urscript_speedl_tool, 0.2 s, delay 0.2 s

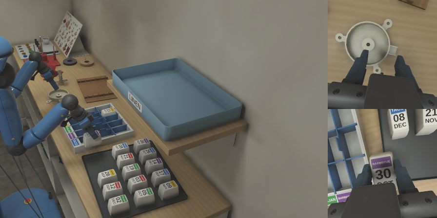R -295 1000 1308, 39 90 19, 45 -1 -90, 46. L -634 1030 1824, 34 92 20, 51 0 -86, 55. Base. Camera 1141, 3 54 84, 100 -6 0

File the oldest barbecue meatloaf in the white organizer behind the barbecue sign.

speedl(in_tool([-0.010, -0.238, 0.005, 0.02, -0.01, -0.10]), a=5) # right
rq_move(136) # right
speedl(in_tool([0.000, 0.000, 0.000, 0.00, 0.00, 0.00]), a=5) # left
rq_move(106) # left
set_base([0.000, 0.000, 0.00])
